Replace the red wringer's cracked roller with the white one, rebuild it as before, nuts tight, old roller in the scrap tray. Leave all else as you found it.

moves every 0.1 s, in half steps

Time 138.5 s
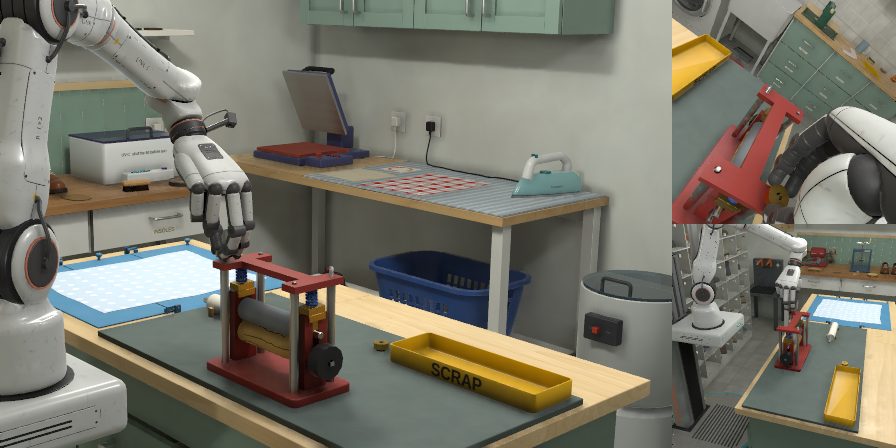C512 R451605687499600500570501429019t522547676i534588678m508586677r486561580l469559572e393503616

R501496496503392497500
R501496496503396497500
R501496496503402497500
R501496496504412499500
R501496498504422499500
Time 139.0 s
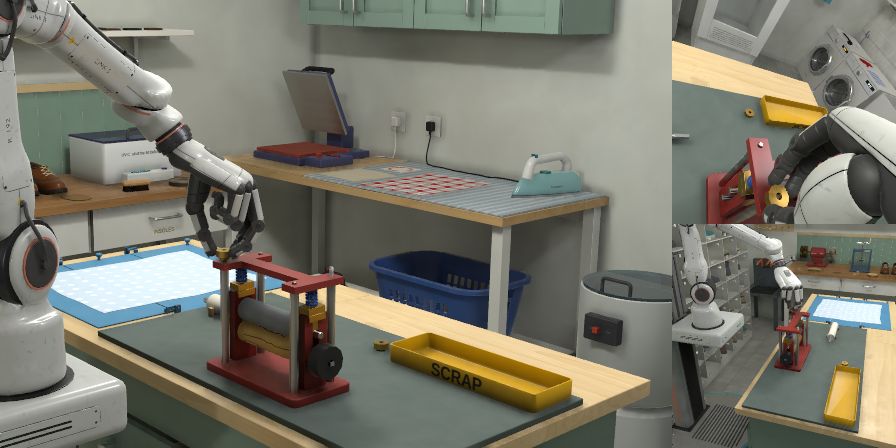C512 R451606686499600499599501516019t522547676i534588678m508587677r486561580l469559572e383501589

R501496498504434499500
R501494498504444499500
R501496498504450499500
R502496499504458499500t499513496i498492498
R502494499504464501500
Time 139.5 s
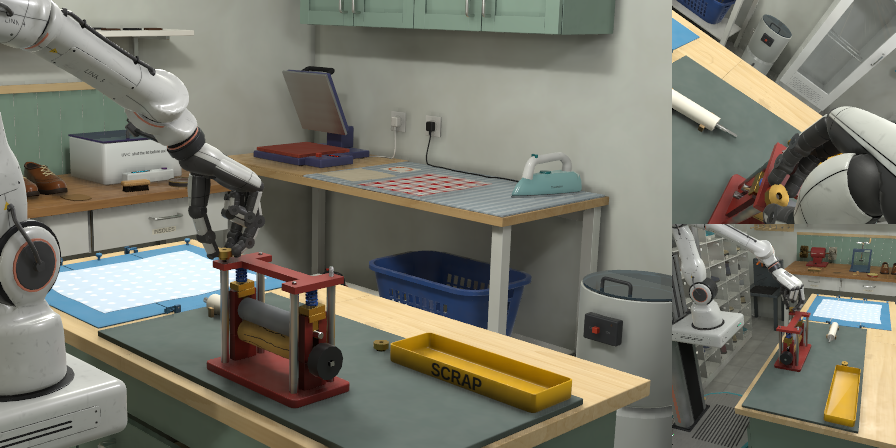C512 R451606686500600499577501564019t522547676i534588678m508587677r486561580l469559572e376502582

R504494499504466501500
R504496499502466499500
R504494499502466499500
R504494499502466499500
R504496499502466501500
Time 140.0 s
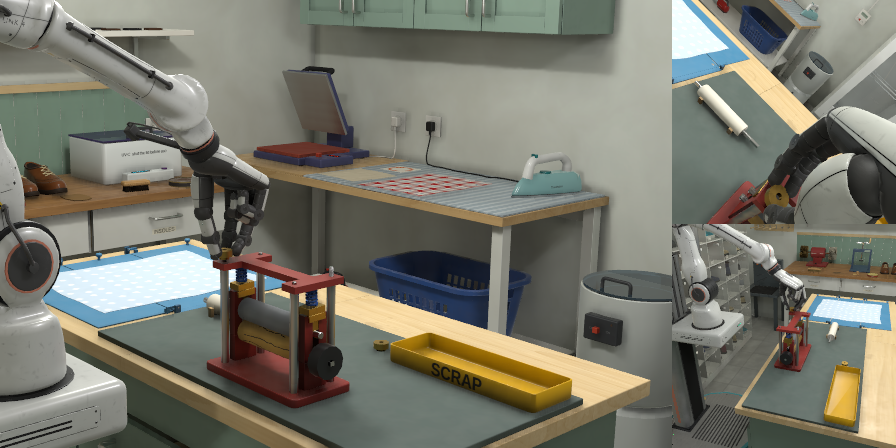C512 R451606686500600500553500585019t521547676i534588678m508587677r486561580l469559572e374502584

R504496499502464501500
R504496499500460500500
R502496499500456500500
R502498499501450502500
R504500499502442501500
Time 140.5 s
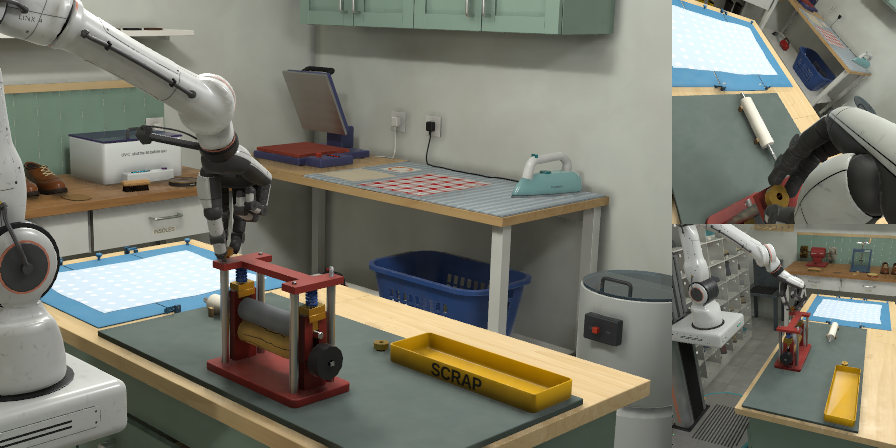C512 R451605686501600500515500599019t521547676i534588678m508587677r486561580l469559572e379501591

R504500499501434502500
R502500499501424502500
R502500499499414502500
R502502499499406502500
R500502500499402502500
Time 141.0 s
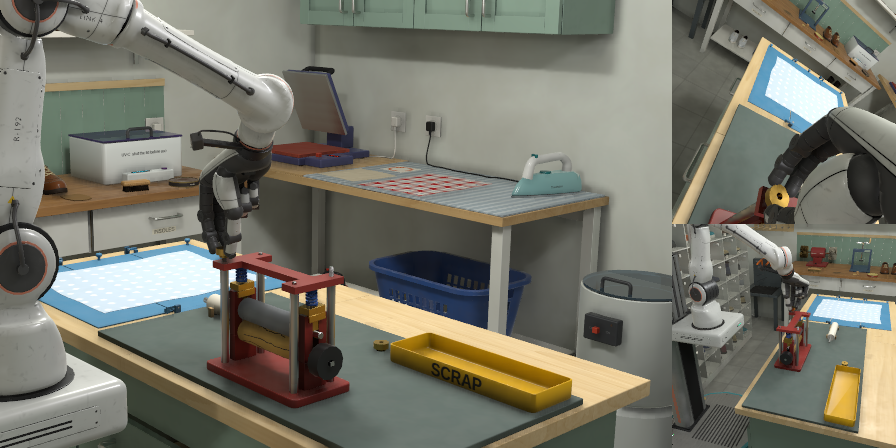C512 R452605686501600501444500583019t521547676i534588678m508587677r486561580l469559572e397501605

R500502500499402502500
R500502500497418503500
R500500500497442503500
R498498499497474503500
R498496499496492501500
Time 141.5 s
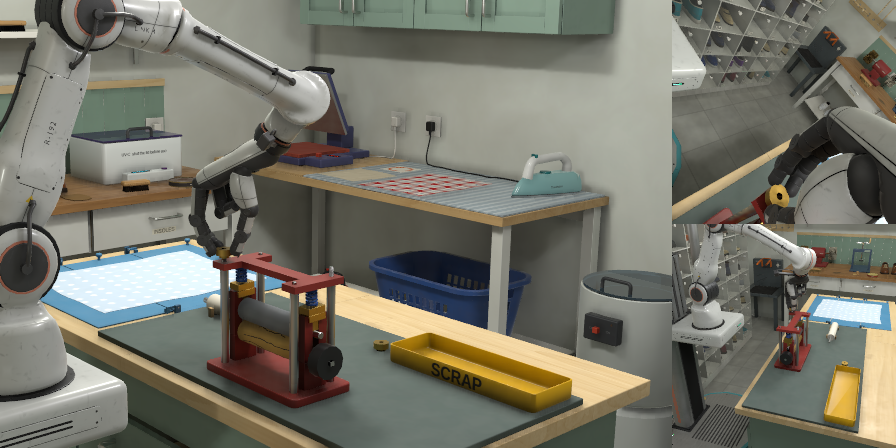C512 R452605686500600502406500533019t521547676i534588678m508587677r486561580l469559572e410506617

R498494499
Rt500510497i498493497m501497498
R499496498t500509498i499494498m501497499
Rt500508498
Rm500497499
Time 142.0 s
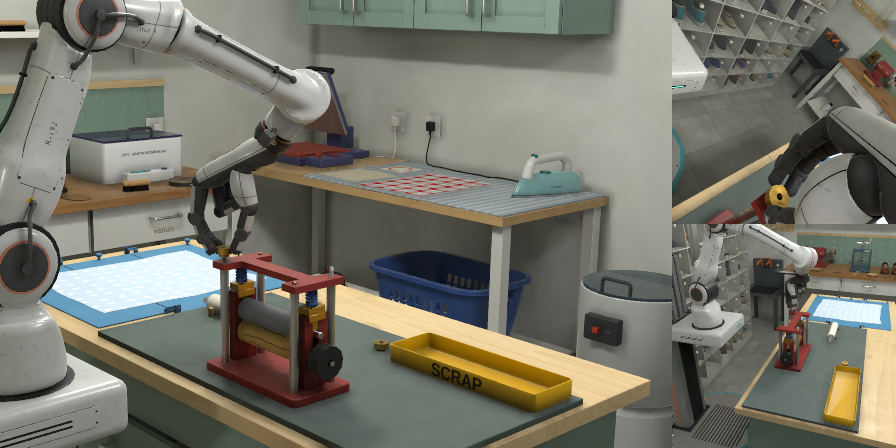C512 R452604686500600500406500533020t520547676i534588678m509588677r486561580l469559572e411506617

hold
R499494498t501509497
R499478496
R499466498
R503464503500502500500
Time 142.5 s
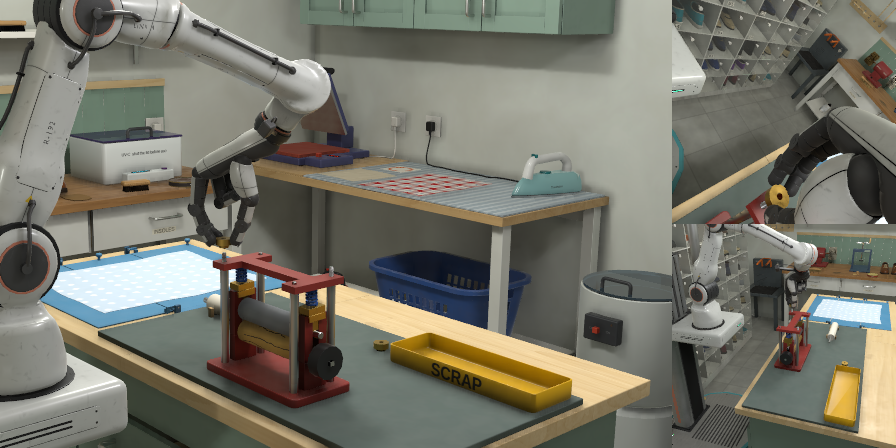C512 R452599686500600500406500533020t520547676i534588678m509588677r486561580l469559572e410506616

R513476515500506500500t501510498i498493498
R526494534501512502500t502512497m500496498
R539510551501520502500t502513497i498492498m500495498
R552520567500526500500
R559522577501528498500t501513496i498491497
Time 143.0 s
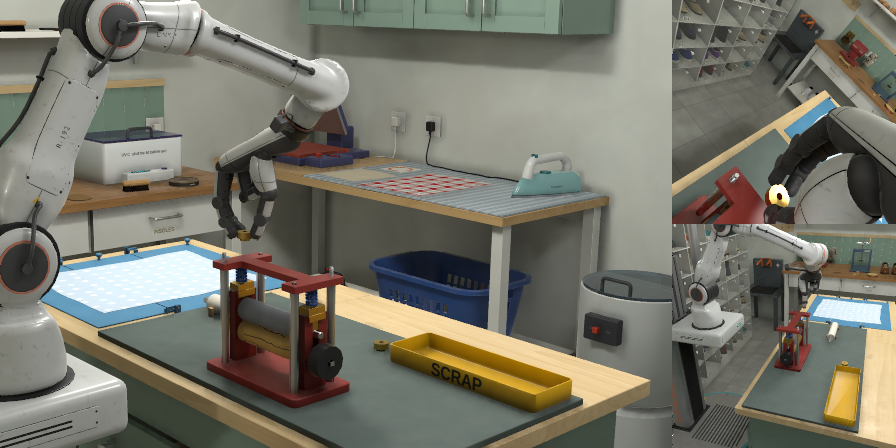C512 R462600700499600499413500549020t521547676i534588678m509587677r486561580l469559572e417510622

R560522581501530498500
R559520579504532499500
R561520578504530499500
R562520580503530497500
R560522583503532497500
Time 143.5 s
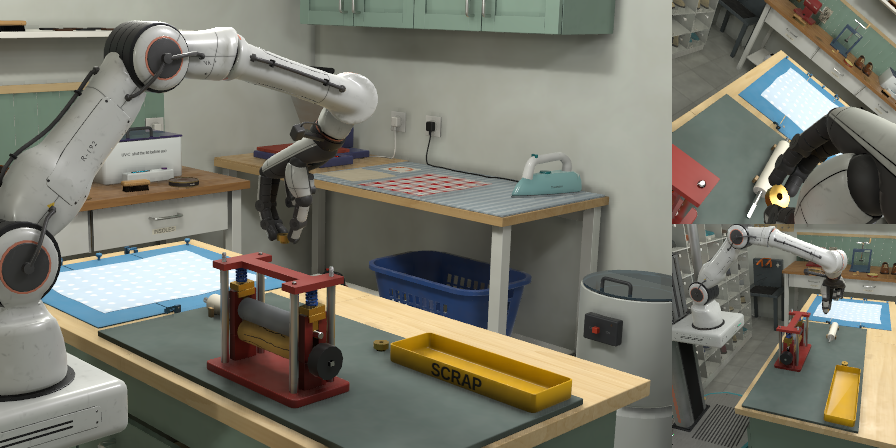C512 R478607722498600498430500571019t521547676i533588678m509587677r486561580l469559572e430521635

R559522579505532496500
R559524577505530496500
R559534577505528496500
R552554569503524497500
R542574553503520497500
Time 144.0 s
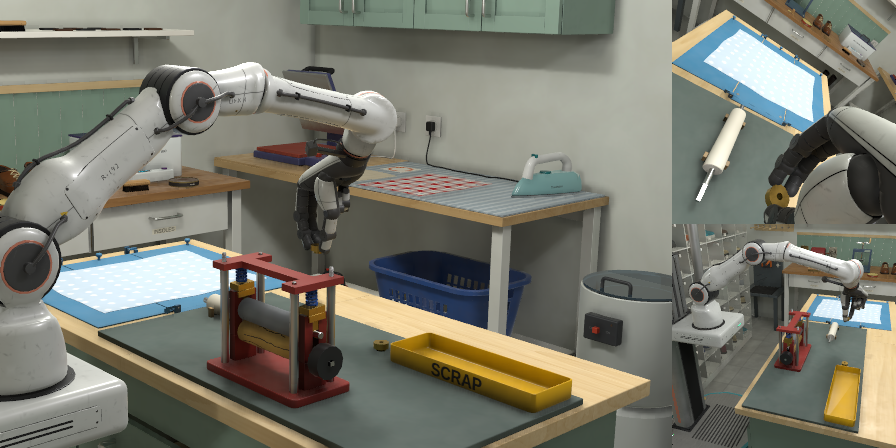C512 R493618742498600498449501586019t521547676i533588678m509587677r486561580l469559572e440538646

R523588531505514496500
R511598516
R504602505503502497500
R502602499
R499598498
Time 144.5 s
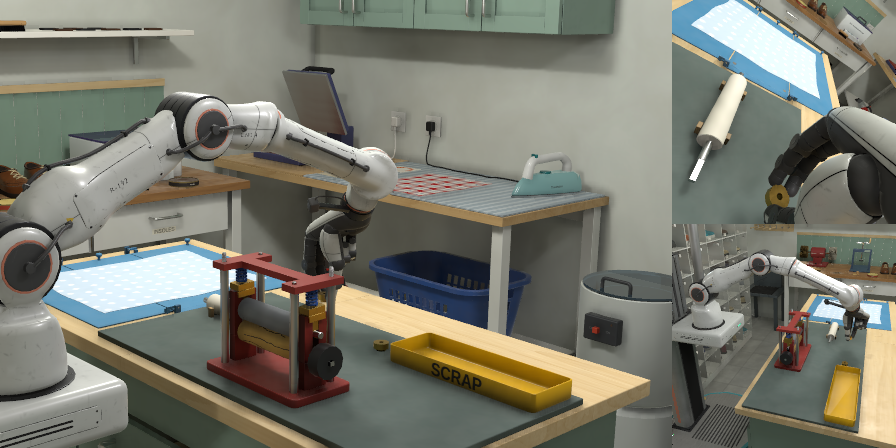C512 R495645746499600499453500589019t521547676i533588678m509587677r486561580l469559572e444549651

R499584496
R499558496
R499536498
R499514498
Rt501510498i499493498m500496499
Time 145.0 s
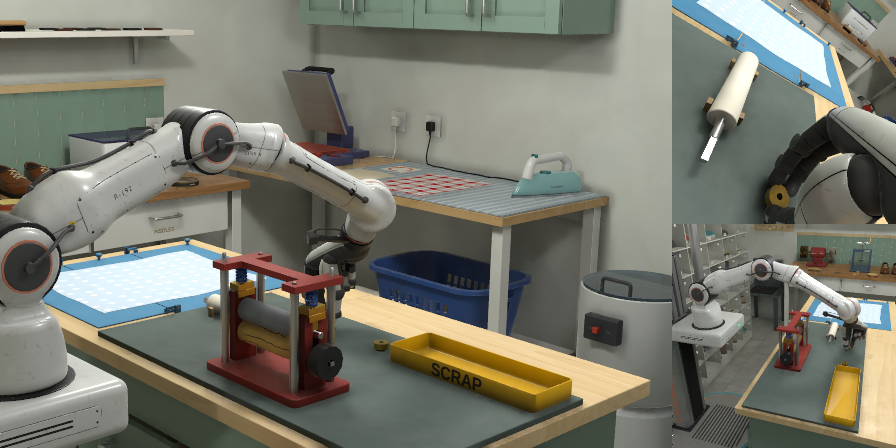C512 R495656746499600500453500588019t521547676i533588678m509587677r486561580l469559572e446554653

Rt501508498i499494498m500497499
hold
Rt501506498i499496499m500498499
Rt500502500i500499500m500499500
Rt500499500i500501500m500501500
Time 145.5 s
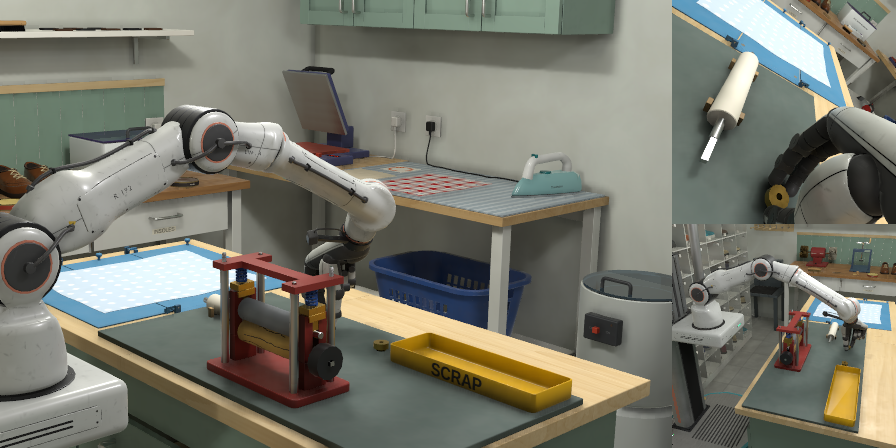C512 R495656746500600500453500588021t521545677i534589678m509588677r486561580l469559572e446554652

Rt500499500i500501500m500502500
Rt500498500i500502500m500502500
Rt500498500i500502500m500503500
Rt500493500i500507500m500507500r500499502l500499502
Rt500490500i500510500m500510500r500500505l501496504
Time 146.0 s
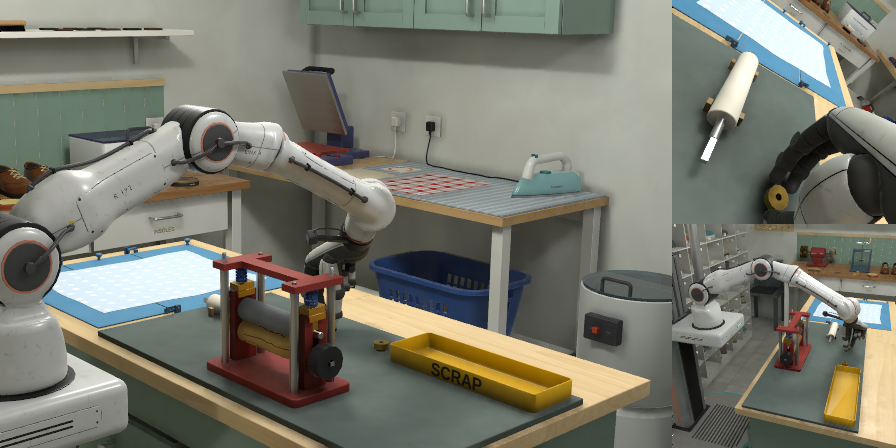C512 R495656746500600500453500588033t521540677i534595678m509594677r486560581l469559573e446554652

Ri500507500r500498505l500499506
Rt501495500r500497509l501499504
Rl501499508
Rr499501505
Rr500500503
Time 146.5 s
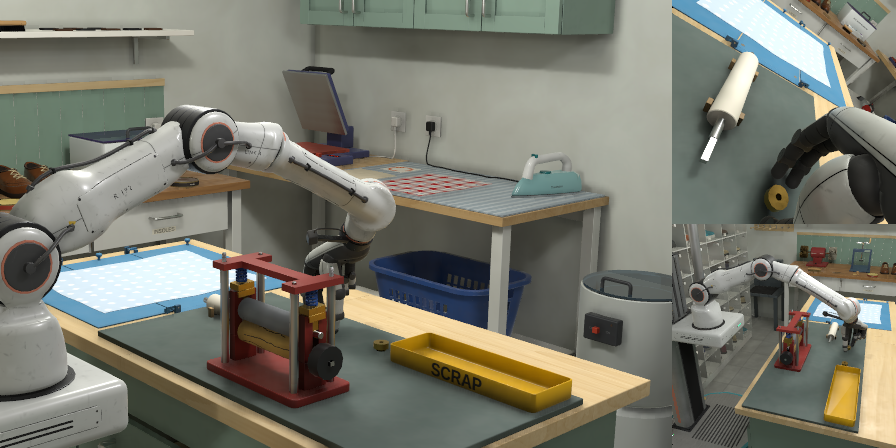C512 R495656746500600500453500588045t521533677i534600678m509600677r486558591l470556583e446554652

Rr500500502
R499494498r500499502
R499476498l500500501
R499452498
R499426498
R499404496500502500500
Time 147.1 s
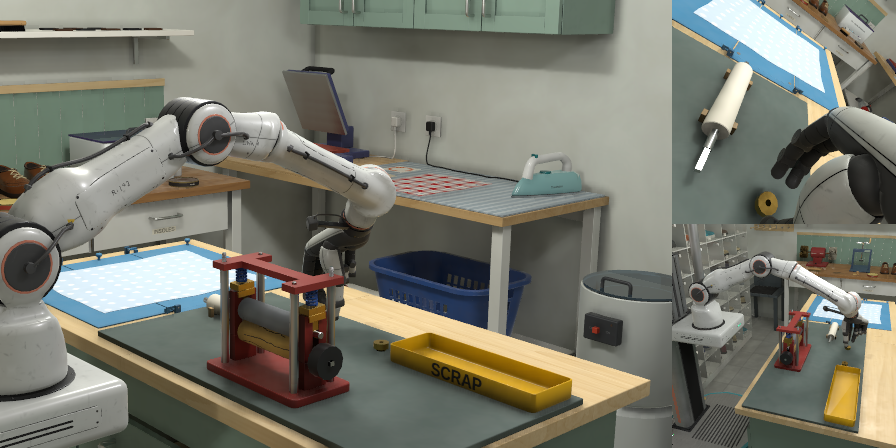C512 R495647746500600501453499589045t521533677i534600678m509600677r486557594l469555585e445550651

R498394492500504500500
R493396483500508500500
R488406464500518500500
R482420443498528501500
R480436427498536501500
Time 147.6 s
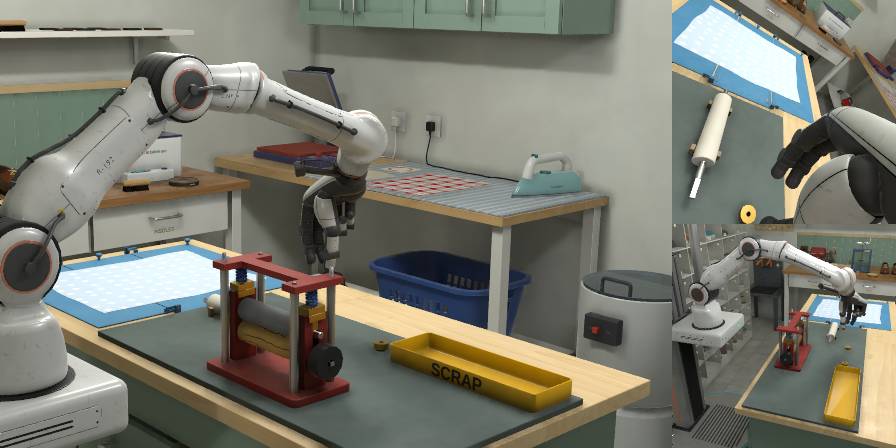C512 R493622739500600501466499594045t521533677i534600678m509600677r486557594l469555585e436530642

R477454417500542500500
R473464410501546502500
R469462403499550502500
R470462400498550501500
R471462402496550501500
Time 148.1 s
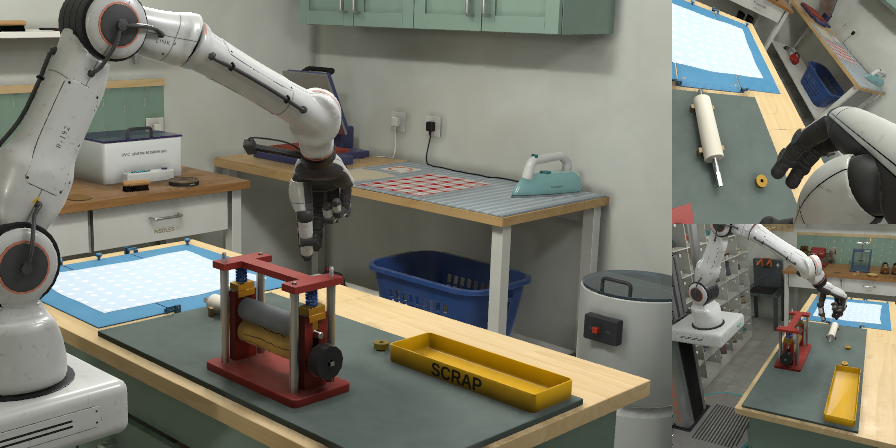C512 R486611715500600502510498599045t522533677i534600678m509600677r486557594l469555585e414508620

R468462401496552501500
R468462401496552501500
R469464403496550501500
R472464408496548501500
R475468416496544501500
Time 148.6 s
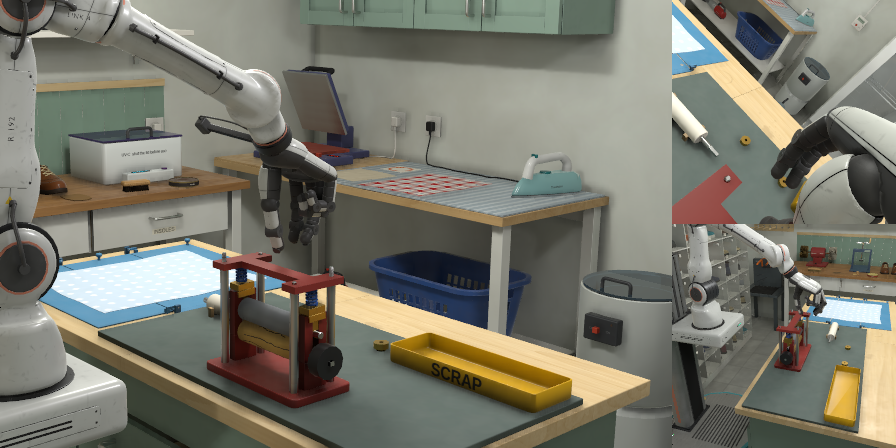C512 R479602689500600502556498583045t522533677i534600678m509600677r486557594l469555585e388500599

R476470422496540499500
R484488442496528499500
R490508465496516501500
R498526484494508502500
R501534496
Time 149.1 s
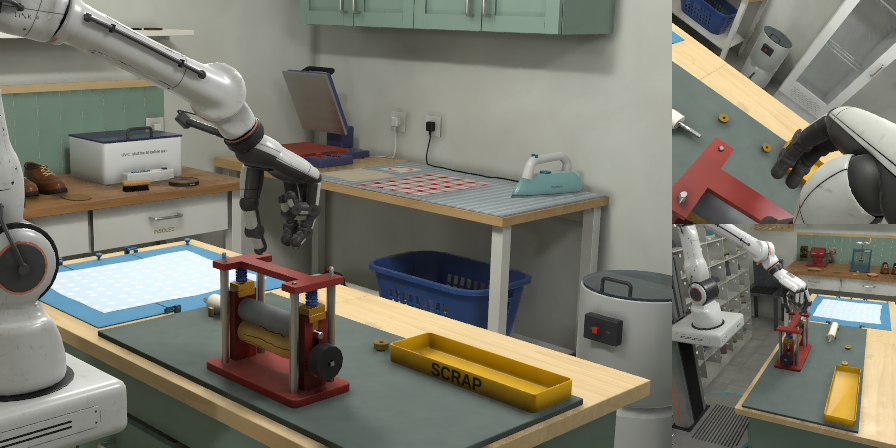C512 R475601675500600501574499567046t522533677i534600678m509600677r486557594l469555585e377501590

R502524499
R499510498
R499500498
hold
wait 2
R500498500
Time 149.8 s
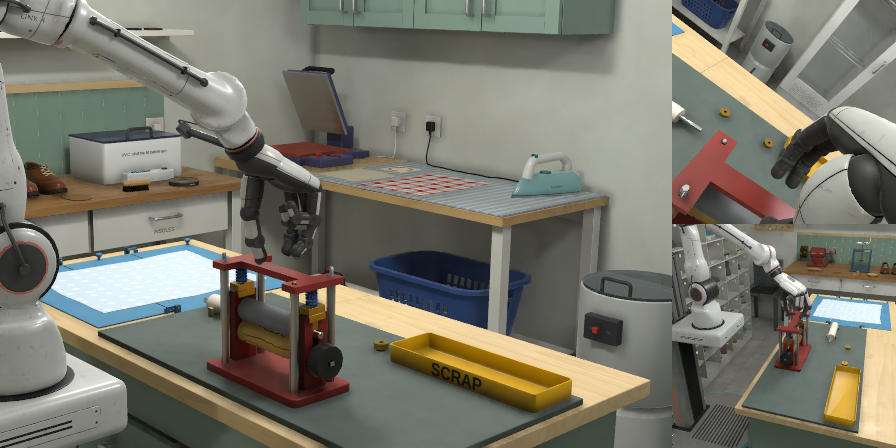C512 R475604675500600500574500568046t522533677i534600678m509600677r486557594l469555585e378501591

R501500502
hold
hold
hold
R498512501
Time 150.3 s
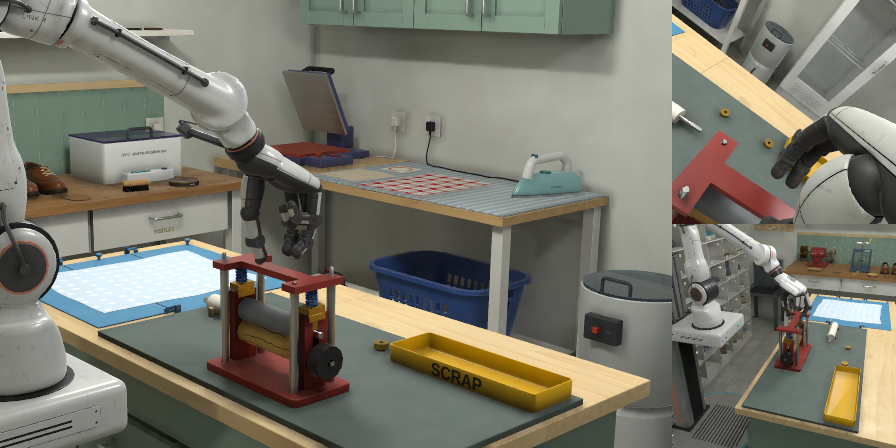C512 R475604676501600500574500568046t522533677i534600678m509600677r486557594l469555585e378501591

R496528501
R498534499498500501500
R499530498
R499518498
hold
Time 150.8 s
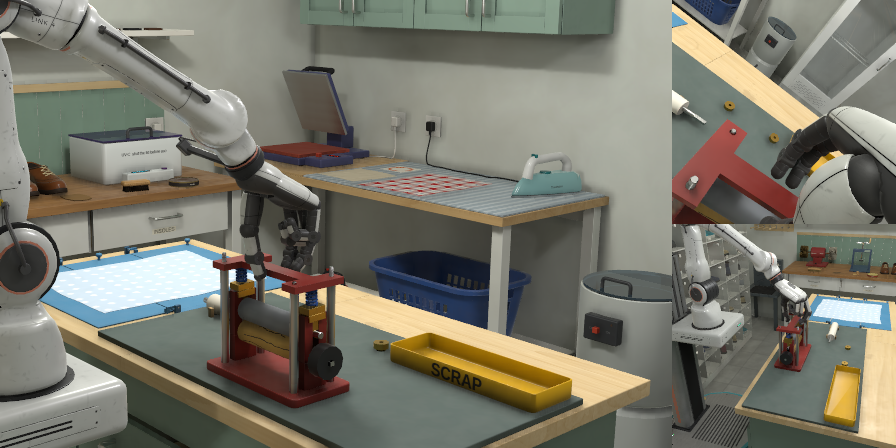C512 R474611676500600499574501568046t522533677i534600678m509600677r486557594l469555585e381501593

hold
Rt500503500i500497500m500498500
R500500500t500508500i500492500m500493500
Rt500512500i500488500m500489500
Rt500511500i500488500m500489500
Rt500510500i500495500m500490500
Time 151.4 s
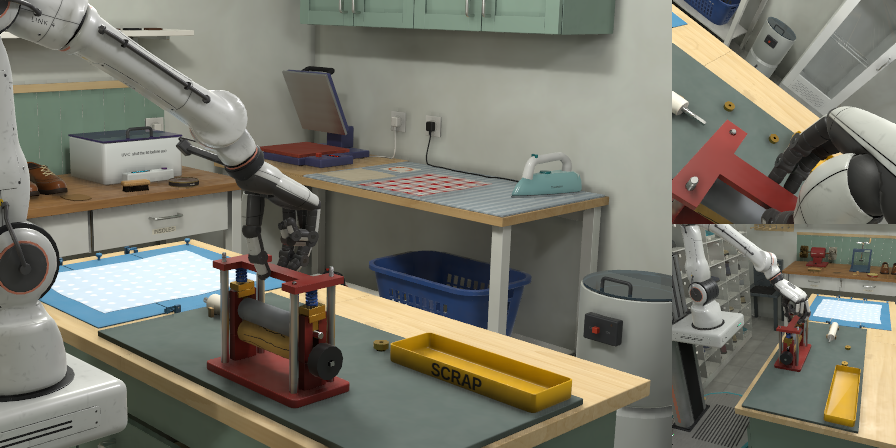C512 R474611676500600499574501568027t522542677i534590679m509590678r486557594l469555585e381501593

Rt501510497i499495498m500498498r500500498l501500498
Rt502523491i498490495m500493495r500500496l501501496
Rt503534487i497484494m499487493r500500496
R499496498t503532488r500500496l501501496
R499482498t503532488i497482494m499485494r500500496l501501497
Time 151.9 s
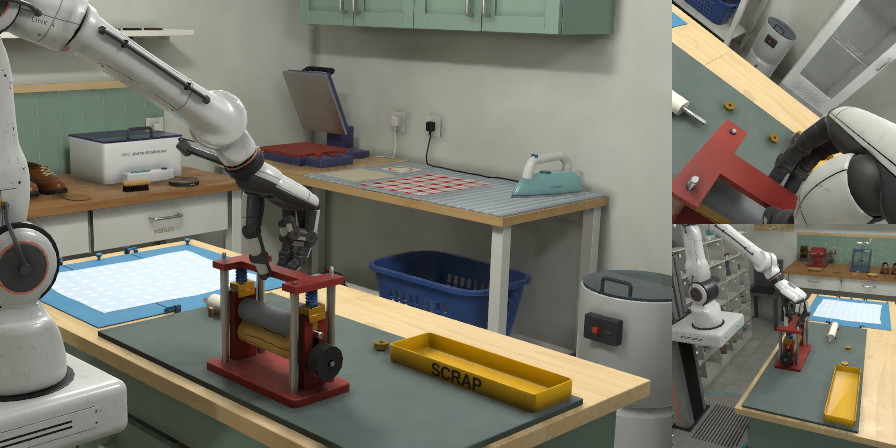C512 R474611676500600499574501568024t521544676i534589678m509590677r486557589l470557580e381501593

R500468500r500501496l501501497
R502458499r500501496l500501497
R499454498
R499454498r500501496l500501497
R500454500
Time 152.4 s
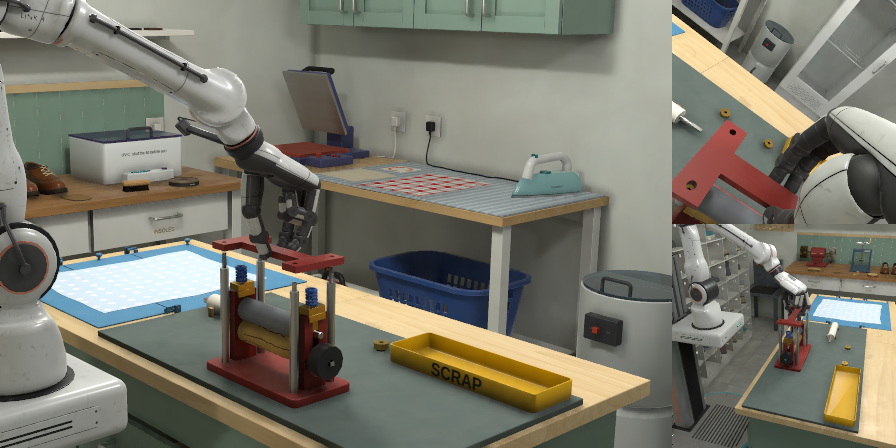C512 R474602676500600499574500567024t521545676i534590678m509590677r486558584l470558576e378501590

R506462507r500501497l500501497
R511470518r499501497
R522490535
R536506556r499502499
R548518574
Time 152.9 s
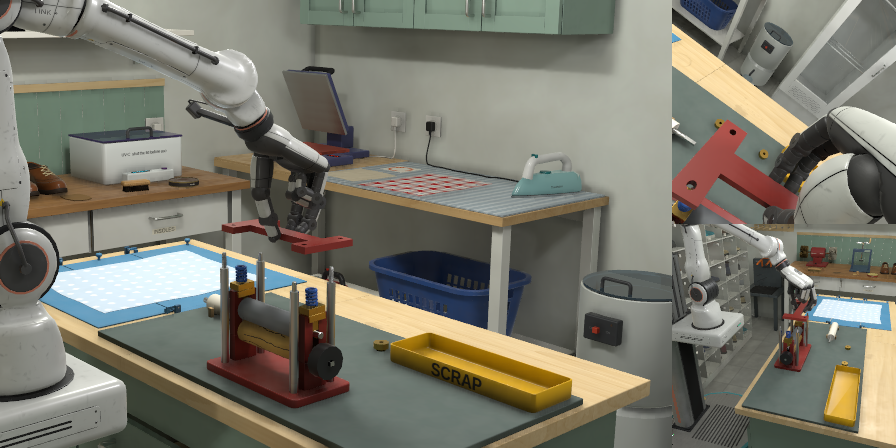C512 R479597684500600498574501568024t521545676i534590678m509590677r485560580l469559573e384501595

R555522584502500499500
R555522586504500499500
R556522588
R555520586
R556520588
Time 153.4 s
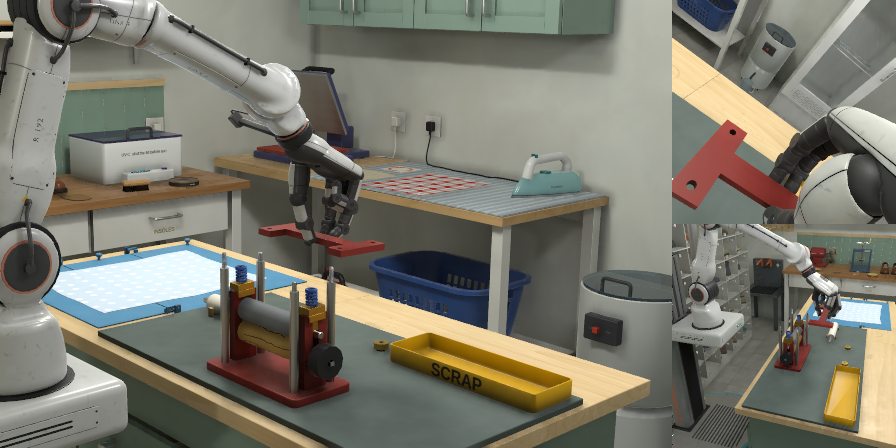C512 R494604708499600498574502568024t521545676i534590678m509590677r485561580l469559573e404504614

R555522584
R552530583
R546548575
R539566560506500498500
R525584537
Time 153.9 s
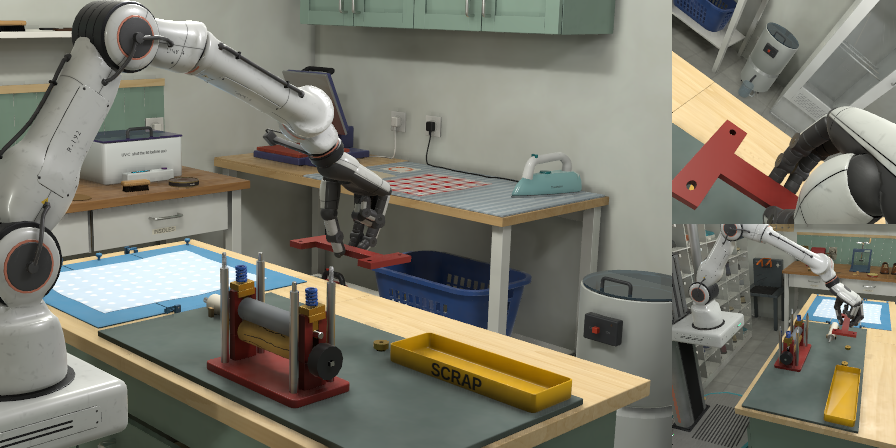C512 R507616729499600499573502568024t521545676i534590678m509590677r485561580l469559573e421515633

R514594519503500497500
R504600507
R500602500
R499596496
R499586496
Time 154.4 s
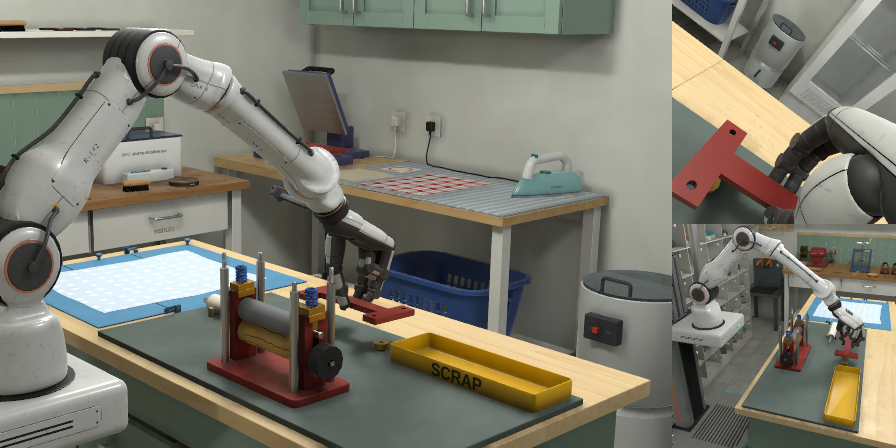C512 R509644732499600499573501568024t521545676i534590678m509590677r485561580l469559573e429525641

R499564496
R499538496
R499512496
hold
R499496498
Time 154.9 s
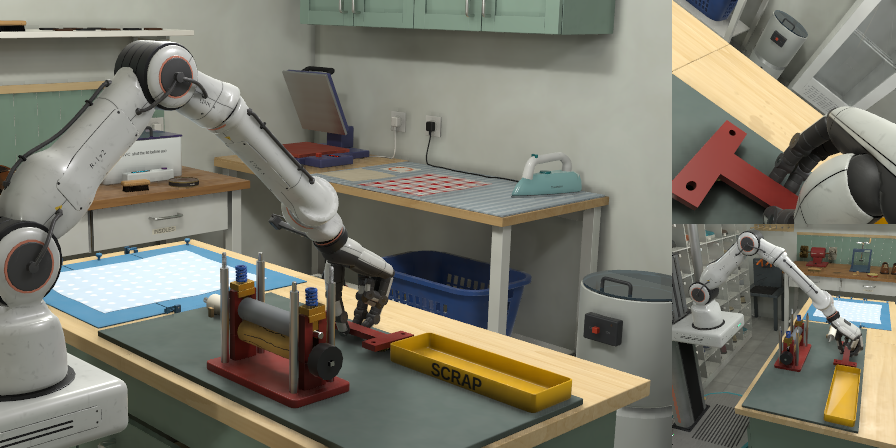C512 R509654732500600500573500568024t521545676i534590678m509590677r485561580l469559573e431529644

hold
R499498498t503524493i498486496m499488496
Rt501508498i499495499m500496499
Rt500499500i500501500m500501500
hold
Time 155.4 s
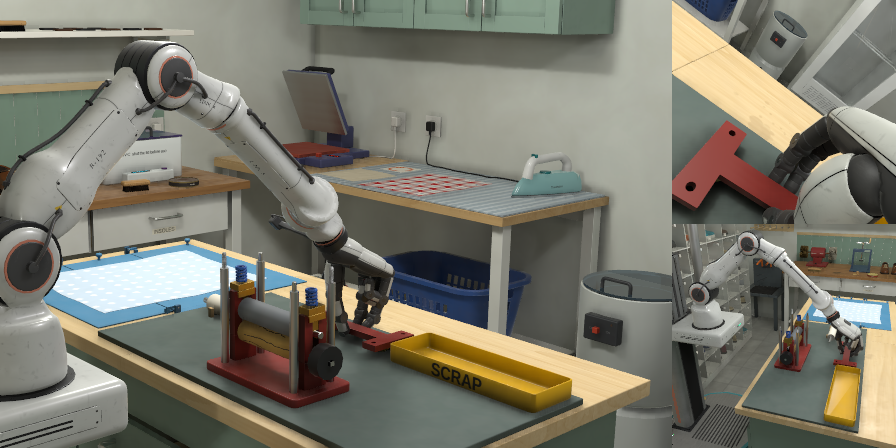C512 R509654732500600500573500568026t521543676i534590678m509591677r485561580l469559573e431529644

Rt500499500i500502500m500502500
Rt500499500i500502500m500502500
Rt500494500i500506500m500506500r500499502l500499502
Rt500493500m500506500r500498506l500500504
Rm500504500r500499505l501497507
Rr500498509l501499505
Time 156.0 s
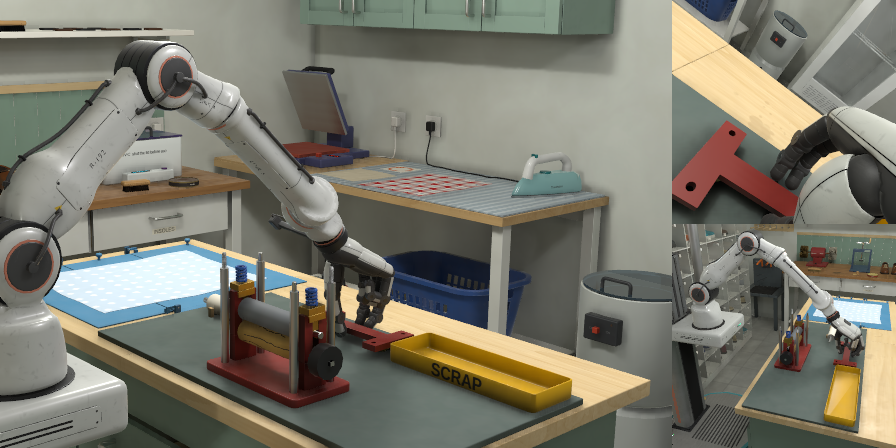C512 R509654732500600500573500568041t521535676i534597678m509598677r485559585l469558577e431529644

Rl502497505
Rr500499506l501498504
R499496498l501499504
R499482498r500500502
R499468498
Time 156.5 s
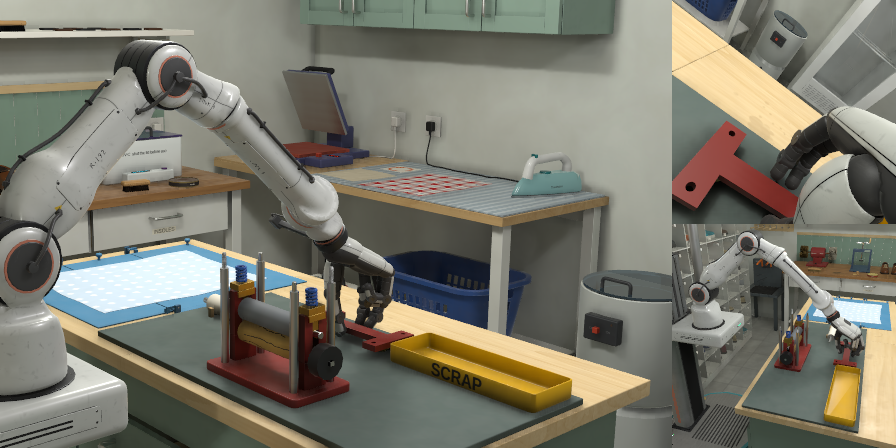C512 R509653732500600500573500568042t521535676i534598678m509598677r486557593l470555584e431528644

R498462499
R498468499
R499478498
hold
hold
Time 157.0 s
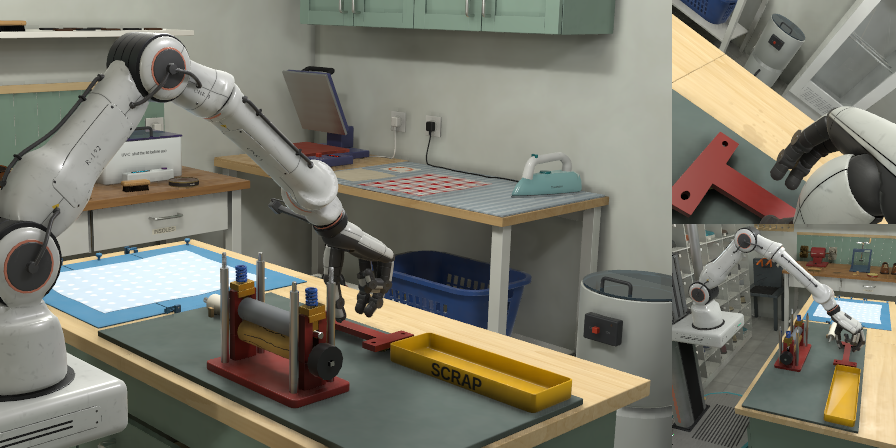C512 R509647732500600500573500568042t521535676i534598678m509598677r486557594l470555584e429526642

hold
Rt500499501i499503501m500499500
Rt500488503i498515503m499489495
Rt500471503i495530503m498470469
Rt501463500i492541498m499469447
Rt501463496i491532496m503482444
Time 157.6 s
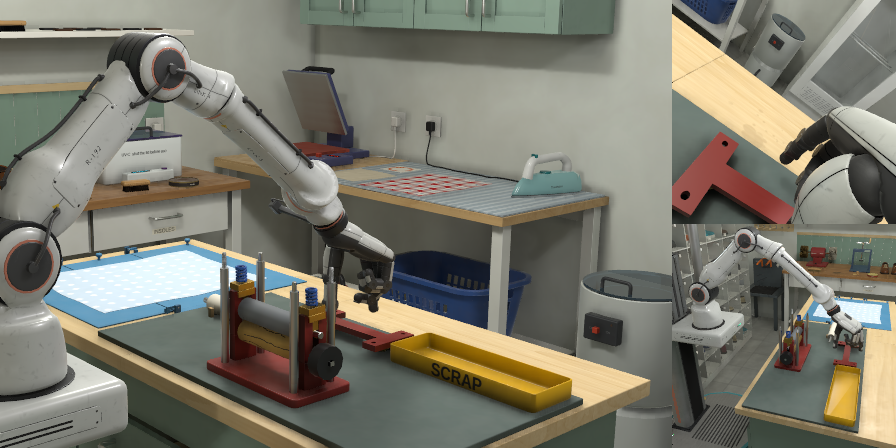C512 R509647732500600500573500568079t521501679i527637680m508565632r486557594l470555584e429526642

Ri493519495m502494463
Rt500489497m500499485
Rm500498494
Rm500499497
hold
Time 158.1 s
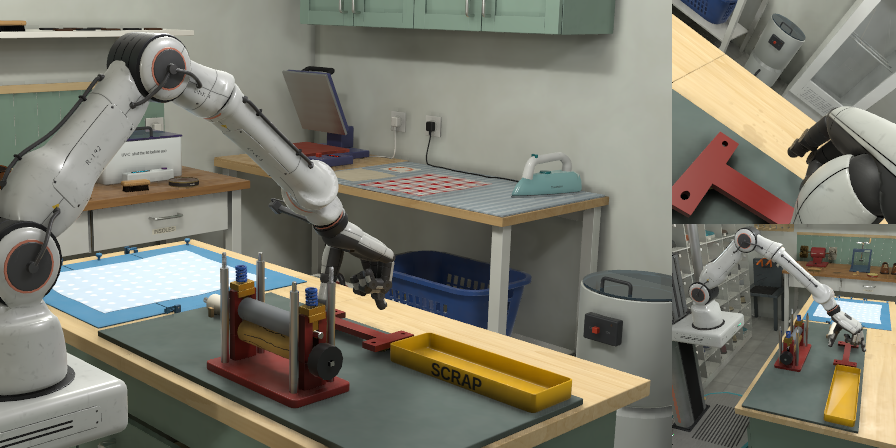C512 R509647732500600500573500568098t522484675i522646677m509562606r486557594l470555584e429526642

hold
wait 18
R499478498t500511502i500494501
R499456498t500517502i500488501
R498430494t500515501i500490500
R496422485t500510500i500493499
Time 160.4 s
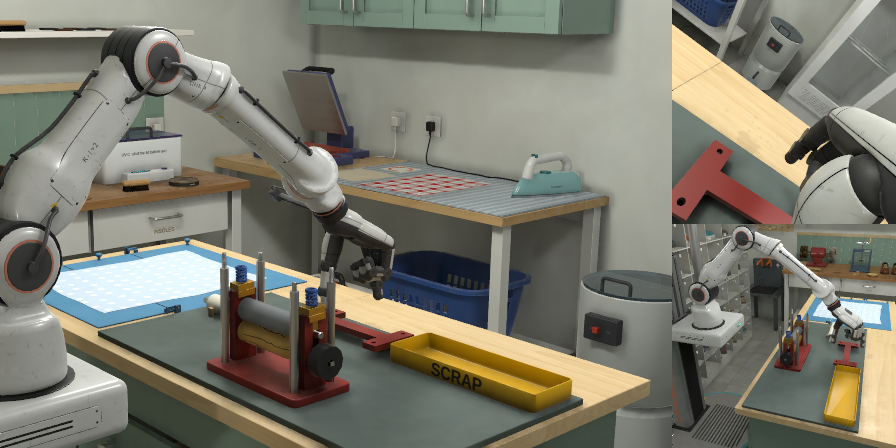C512 R509639732500600500573500568076t522500677i522634679m509562605r486557594l470555584e427523639

R493426460504500501500t499510499i499492499
R489440432507500504500t499512500i499489500
R490452411508500506500t500511500i500489500
R487454400508500506500t500510500i500488500
R486456396508500506500i501493500m500500499r500500499l500500499
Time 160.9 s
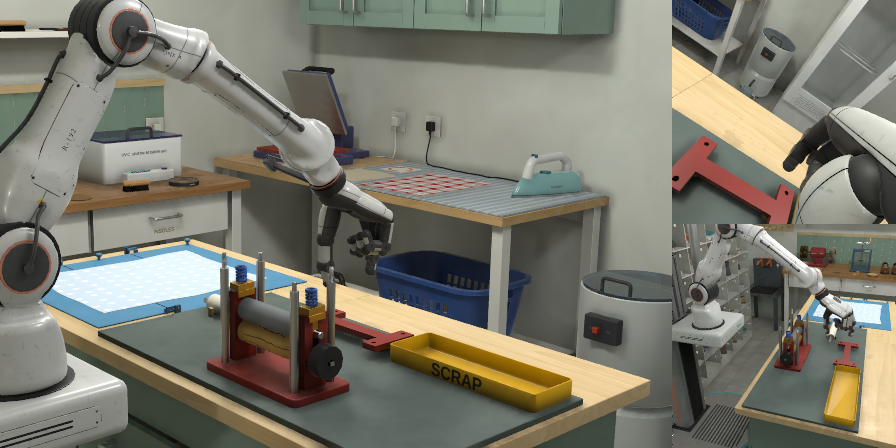C512 R506623714498600507574497568053t521516677i521618678m509562605r486557594l470555584e418511624

R485456394508498506500t500499500i500499500m500501500r500500501l500500501
R485456394508498506500t500499500i500499500l500500501
R483458395508500506500t501512499i501486499m500500498r500500498l501500499
R485458392508500508500t500502500i500498500m500499500r500500499l501500500
R485458392507500509500t500499500
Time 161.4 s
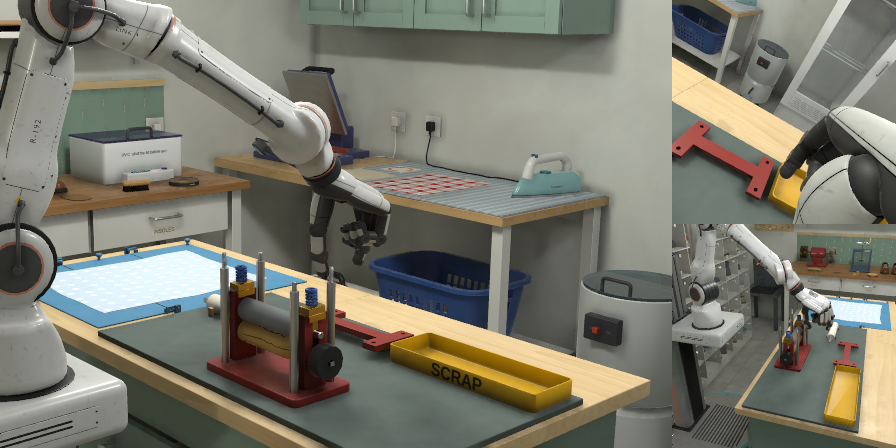C512 R502611687494599516573494568039t522524676i522607678m509562604r486557593l470555584e405503607

R485456392506500507500r500500501l500500501
R484458397508498506500
R484462397508498506500m500501500
R485472400506500507500
R487498416504500507500
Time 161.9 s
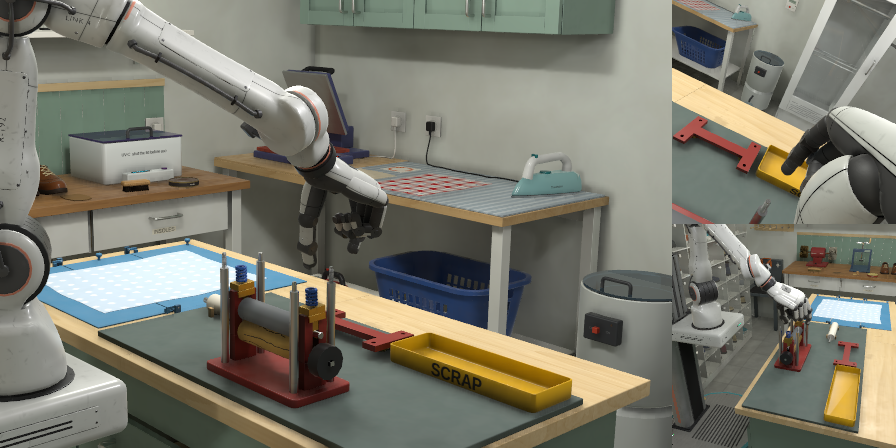C512 R498600660490596524574491567048t521519677i521614678m509562605r486557594l470555585e392501598

R492528440502498506500
R496566464501498504500
R499592482
R498602492499500502500
R499596496
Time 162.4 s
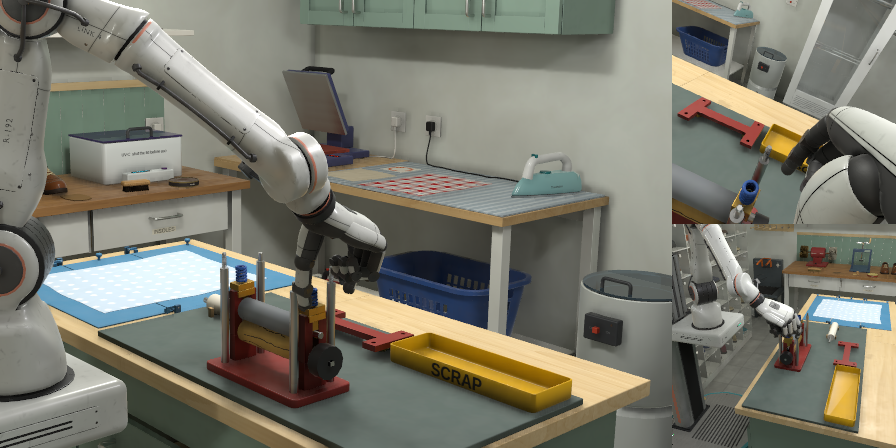C512 R497618651487596526573492568048t521519677i521614678m509562605r486557594l470555585e400502599

R498576499
R498550499
R498522499
hold
R500498500
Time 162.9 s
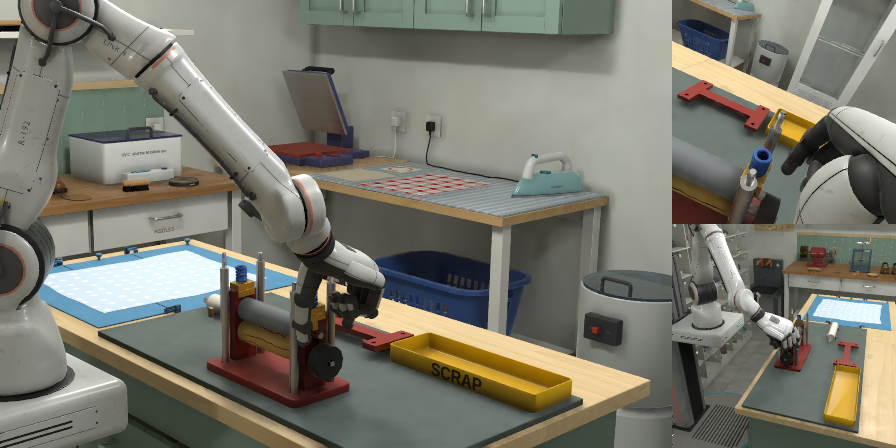C512 R496630651487596526573492567048t521519677i521614678m509562605r486557594l470555585e408503599

hold
R500500500
R496512501
R495526504
R497542503
R498550501
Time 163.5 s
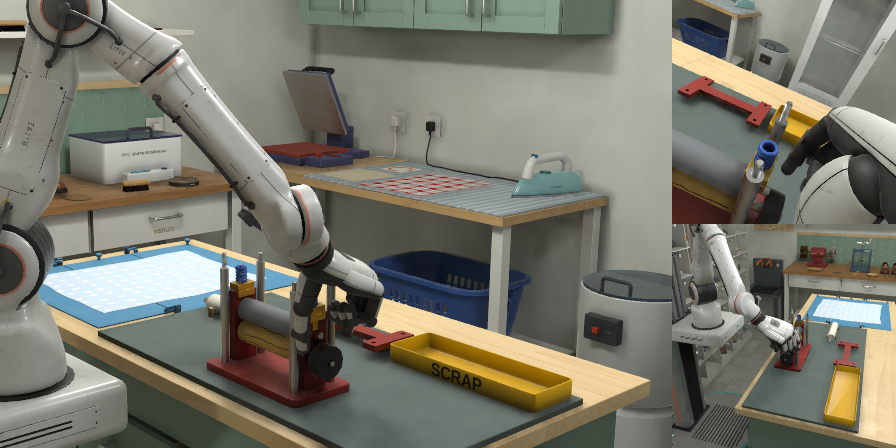C512 R496635652487596526573492567048t521519677i521614678m509562605r486557594l470555585e412504600

R496546499500498500500
R498532499
R498514501
hold
R498498499
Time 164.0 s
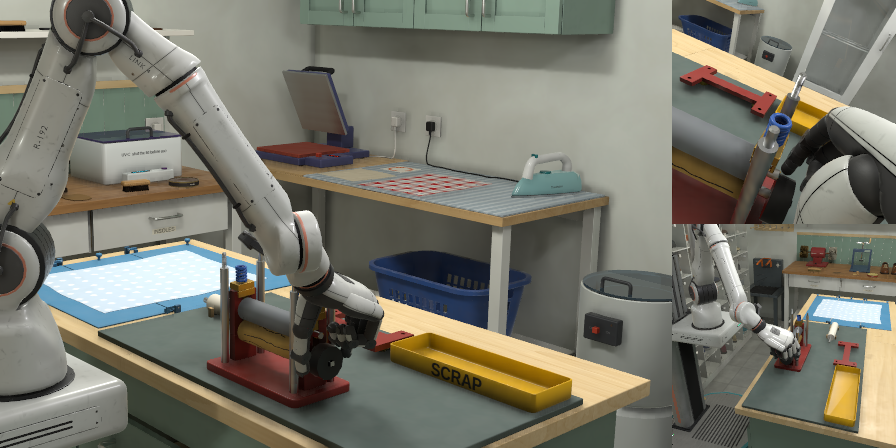C512 R496642652486596526573492568048t521519677i521614678m509562605r486557594l470555585e418506601

hold
Rt500504500i500497500
Rt500509500i500492500
Rt500512500i500488500
Rt500511500i500488500
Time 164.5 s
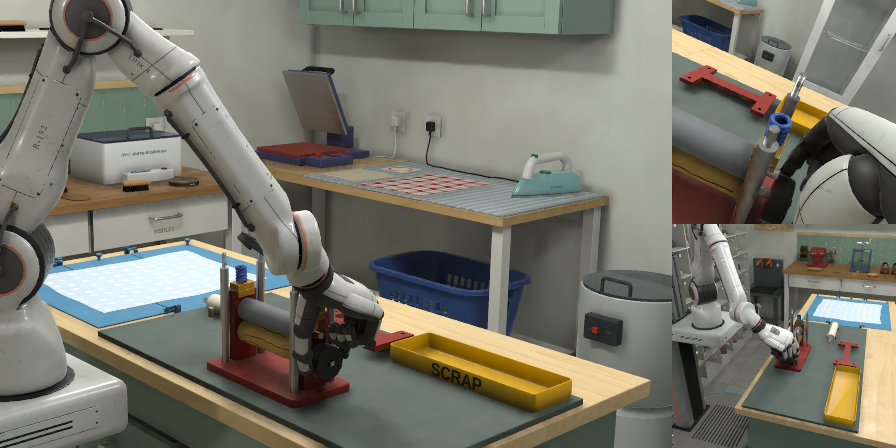C512 R496642652487596526573492568036t521527677i522606678m509562605r486557594l470555585e418506601

Rt500502500i500497500
Rt500509498i501488497m500500497r500500497l501501497
Rt502520496i503479495m500500495r500500496l501501496
Rt502525494i503474493r500500496
R499498498i503476494m500500495r500500496l501501496
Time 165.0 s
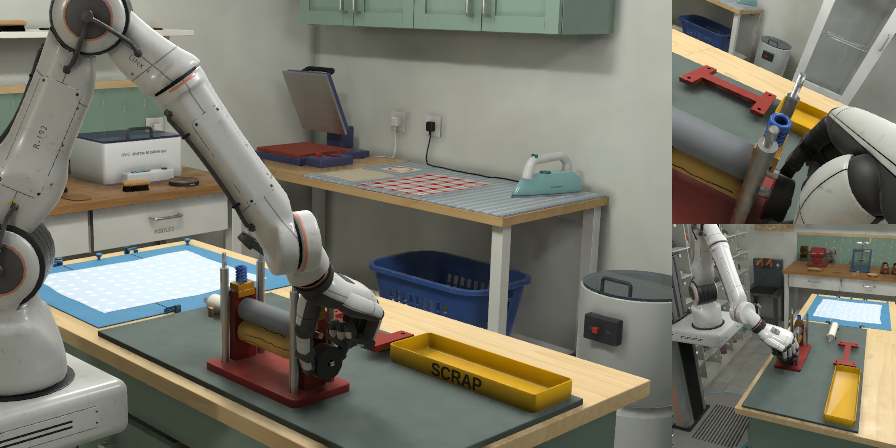C512 R496642652487596526573492568031t522531676i522603678m509562600r486557590l470556581e418506601

R507498490t502527494i503473494m500500496r500500496
R519498478m500500496r500501496l501501497
R525498470m500500496r500501496l500501497
R526500468i503473493m500500496r500501496l500501497
R529500463m500500496r500501496l500501497
